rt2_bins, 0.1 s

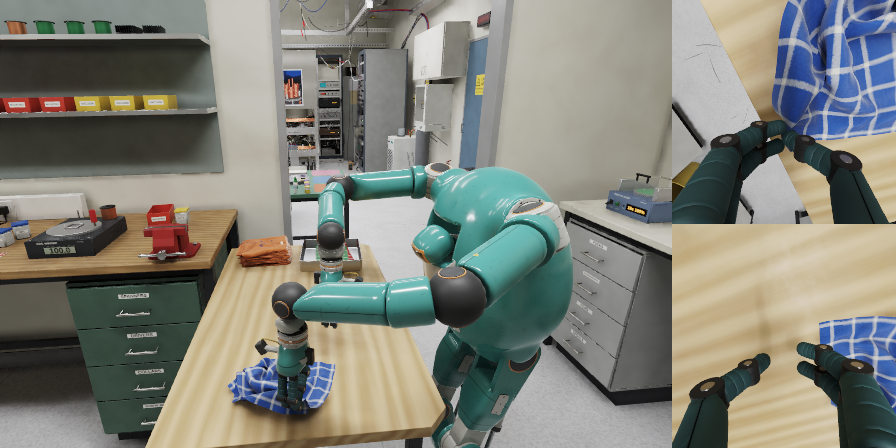R 435 22 96, 1 3 -100, 38 92 3, 28, tips 0 -24 145, 12 22 147, -12 22 146. L 555 264 67, 0 0 -100, -51 -86 0, 0, tips 0 7 142, 12 -6 144, -12 -6 144. Base. Camera 585 909 668, -17 -93 -32, -98 19 -2

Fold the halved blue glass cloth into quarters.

0 128 128 128 128 128 128 198 128 128 128 128 128 128 128 128 128 128 128 128 128 128 128 255 128 128 128 128 128 128 128 128 128 128 128 128
